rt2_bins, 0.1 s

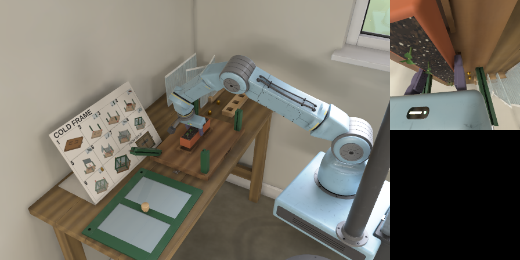R 686 63 73, 4 -27 -96, 98 20 -1, 50. Base. Camera -173 988 1018, 53 -59 -60, -75 -66 -1

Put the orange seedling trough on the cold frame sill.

0 128 129 125 127 129 128 111 128 128 128
